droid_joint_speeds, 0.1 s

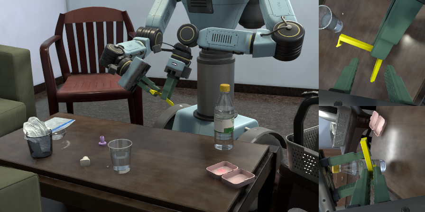R joints 41 -14 -23 50 -115 81 -18, 464 158 602, -23 85 -48, 52 -31 -80, 7. L joints 39 47 -58 116 -140 78 3, 446 193 589, 41 -11 -91, -77 -57 -28, 45. Torso joints 40. Camera 1240 1137 949, -60 -74 -30, -77 64 -3

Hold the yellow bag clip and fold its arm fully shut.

[0.00, 0.00, 0.00, 0.00, 0.00, 0.00, 0.00, 1.00, 0.05, 0.04, 0.04, -0.12, 0.11, -0.07, -0.13, 0.34, 0.000]
